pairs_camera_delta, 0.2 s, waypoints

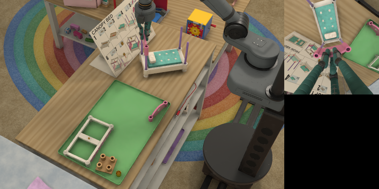R 14 -298 1842, 0 63 78, 65 59 -47, 14. Base. Camera 1496, -1 -62 -78

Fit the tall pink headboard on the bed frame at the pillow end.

position x=+1 y=+45 z=+56 rotation rx=-0.2 ry=+0.1 rz=+0.2 grip=-14 | base forward=+0 left=+0 turn_left=+0.0
